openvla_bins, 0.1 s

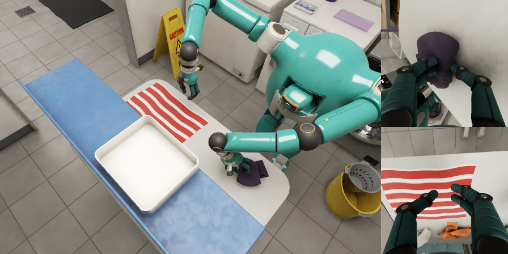R -13 -155 1104, -3 55 83, 71 59 -37, 24, tips 0 -21 145, 12 20 147, -12 20 147. L 221 187 1033, 51 56 65, -84 15 52, 22, tips 0 19 146, 12 -20 147, -12 -21 146. Base. Camera 1809, 2 -55 -83

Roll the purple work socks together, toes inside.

128 128 128 128 128 128 49 128 128 128 128 128 128 128 128 128 129 128 128 128 128 128 28 128 127 128 128 129 128 128 129 128 128 128 128
